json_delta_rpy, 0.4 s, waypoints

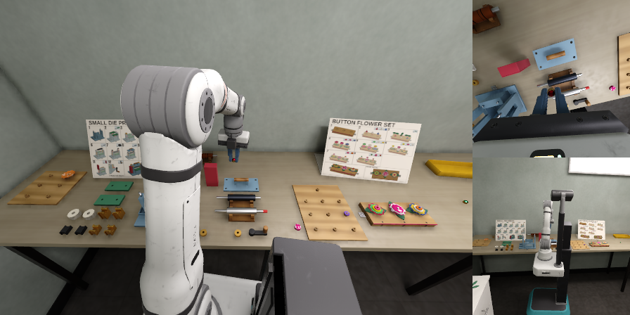R 18 -491 222, 0 1 -100, -100 8 0, 14. Base. Head -82 39. Camera -65 65 684, 10 -77 -63, -99 -13 0

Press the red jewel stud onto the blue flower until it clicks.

{"arm": {"position": {"x": -0.1, "y": -0.1, "z": -0.1}, "rotation": {"roll": 0.0, "pitch": 0.0, "yaw": 0.5}, "grip": 0.00}, "base": {"forward": -46.4, "left": 0.0, "turn_left": 0.0}}
